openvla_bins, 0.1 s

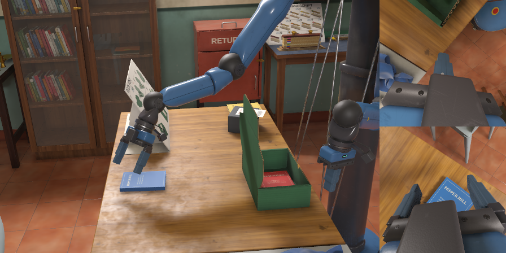R -204 126 1455, -39 92 -8, -73 -25 63, 94. L 402 171 1274, -10 92 38, 87 -11 49, 0. Base. Camera 788, -4 -91 -41

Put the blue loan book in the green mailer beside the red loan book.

128 134 131 128 128 128 255 128 134 130 128 128 128 0 128 128 128
